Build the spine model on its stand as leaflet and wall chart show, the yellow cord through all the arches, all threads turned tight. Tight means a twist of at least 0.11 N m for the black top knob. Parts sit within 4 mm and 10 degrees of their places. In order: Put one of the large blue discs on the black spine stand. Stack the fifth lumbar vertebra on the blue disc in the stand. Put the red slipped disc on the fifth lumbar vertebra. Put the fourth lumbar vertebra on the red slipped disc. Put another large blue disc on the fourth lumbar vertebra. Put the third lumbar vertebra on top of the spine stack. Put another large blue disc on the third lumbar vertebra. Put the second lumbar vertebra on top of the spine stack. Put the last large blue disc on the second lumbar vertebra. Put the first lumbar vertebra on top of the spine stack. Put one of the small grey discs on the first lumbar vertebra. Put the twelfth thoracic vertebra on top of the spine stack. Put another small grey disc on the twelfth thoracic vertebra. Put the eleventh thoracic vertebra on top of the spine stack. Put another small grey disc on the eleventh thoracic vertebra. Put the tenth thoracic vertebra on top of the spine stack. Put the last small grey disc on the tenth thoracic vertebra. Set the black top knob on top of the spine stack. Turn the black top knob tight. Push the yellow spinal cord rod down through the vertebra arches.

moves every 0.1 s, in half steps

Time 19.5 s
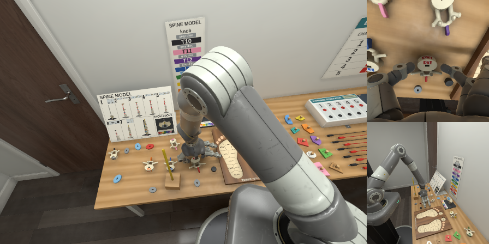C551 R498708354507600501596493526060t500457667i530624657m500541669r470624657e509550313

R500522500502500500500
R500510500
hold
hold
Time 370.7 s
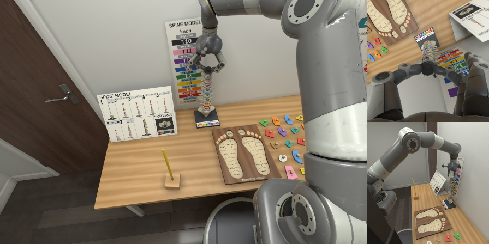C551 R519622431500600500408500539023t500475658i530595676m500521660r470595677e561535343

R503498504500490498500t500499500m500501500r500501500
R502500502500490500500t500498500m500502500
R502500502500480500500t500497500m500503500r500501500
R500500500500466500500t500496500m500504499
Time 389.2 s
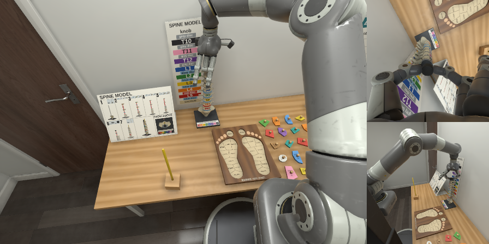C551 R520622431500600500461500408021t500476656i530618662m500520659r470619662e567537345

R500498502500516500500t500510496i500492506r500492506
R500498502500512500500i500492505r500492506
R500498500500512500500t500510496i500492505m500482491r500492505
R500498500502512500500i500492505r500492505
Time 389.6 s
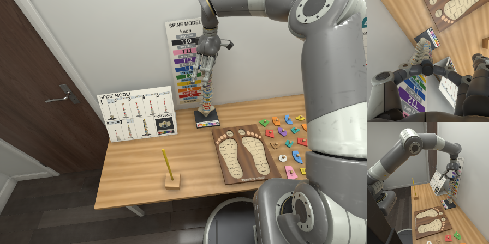C551 R520622431500600500451500413021t500476657i530608669m500520659r470609669e566537345

R500498500500514500500i500492505r500494504
R500498500500522500500i500492505r500493504
R498500502500530500500i500492504r500495502e500502502
R498498502500534500500m500481491r500498501
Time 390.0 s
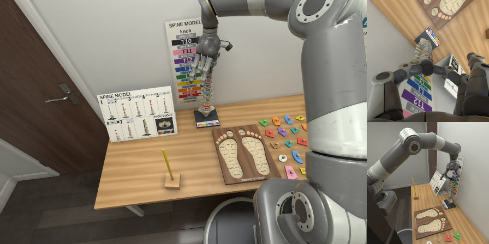C551 R520622431500600500437500422021t500476657i530599674m500520659r470600674e566537345

R500498502500534500500i500496502r500498501
R500500502500526500500r500496502
R500500500500518500500i500498501r500497501
R500498502500514500500
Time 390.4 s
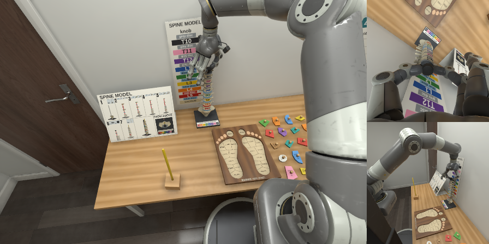C551 R520622431500600500423500436021t500476657i530595676m500520659r470597676e565536345

R500500502500512500500r500498501
R500500502500512500500
R500498502500512500500
R500500502500522500500
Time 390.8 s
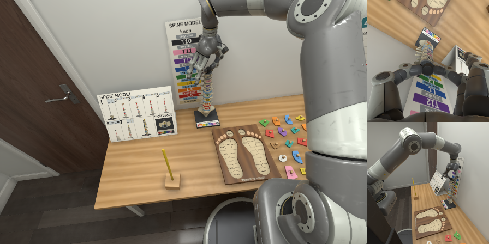C551 R520622431500600500418500443021t500476657i530594677m500520660r470596676e565536345

R500500502500532500500
R500500502500536500500
R500500502500536500500
R500500502500536500500
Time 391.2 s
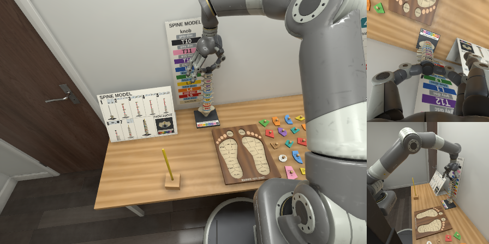C551 R519622431500600500405500467021t500476657i530594677m500520660r470595676e564535344

R500500502500536500500e498504502
R500500502500536500500
R501500504500536500500
R501500504500538500500
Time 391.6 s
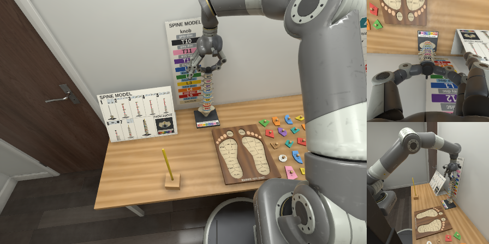C551 R519622431500600500400500494021t500476657i530594677m500520660r470595676e563535344

R500500502500538500500
R500500502500536500500
R500500502500536500500
R500500502500538498500
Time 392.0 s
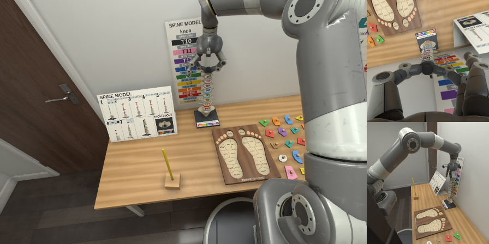C551 R519622431500600500402499522021t500476658i530594677m500520659r470595676e562535343

R500500502500536498500
R500500500500488502500
R499500496500472502500
hold
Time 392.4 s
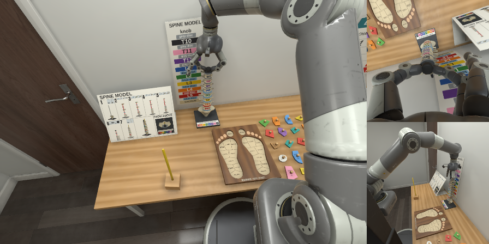C551 R519622432499600501403499524021t500476658i530594677m500520660r470595676e561534343

hold
hold
R500500498500512500500
R500500498500522500500
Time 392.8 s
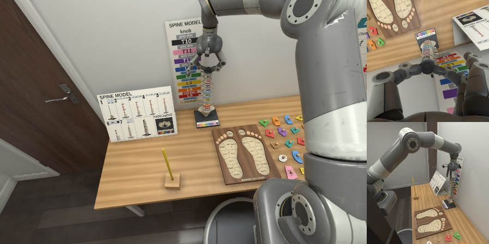C551 R519622432500600501404499527021t500476658i530594677m500520660r470595676e561534343

R500500498500526500500
R499500496500524500500
R499500496500514500500
R497500496500506500500
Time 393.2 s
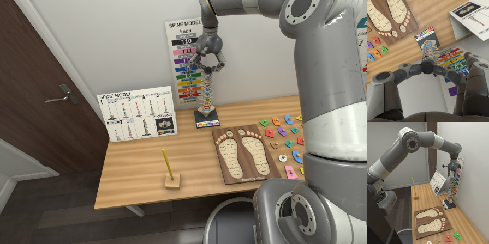C551 R520622432500600501409499541021t500476658i530594677m500520660r470595676e560534343

hold
hold
R500500498500500500500
hold
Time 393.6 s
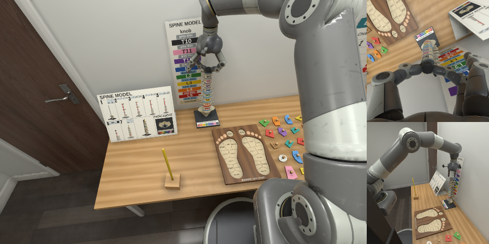C551 R520622432499600501409499541021t500476658i530594677m500520659r470595676e560534343

hold
hold
R500500500500500500500
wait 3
Rt500508496m500487494
Rt500502499m500496499
Rt500499500m500501500
Rt500498500m500502500
R500500498t500497500m500503500
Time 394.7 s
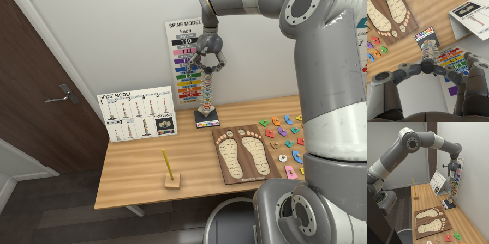C551 R520622432499600501409499541024t500474658i530594677m500521660r470595676e560534343

Rt500495501i500502499m500504500r500502499
Rt500492502i500516491m500508500r500515491
Rt500495500i500523487r500521488
Rt500498499i500522486m500504500r500522486
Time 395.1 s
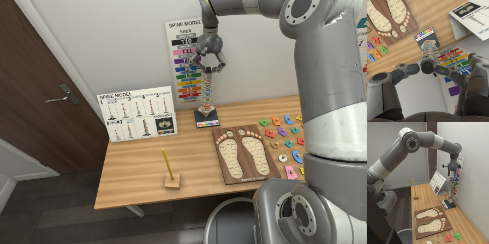C551 R520622432499600501409499541035t500469659i530603672m500527660r470603672e560534343

Ri500514489r500514489
Ri500505495
Ri500509492r500505496
Rr500505496
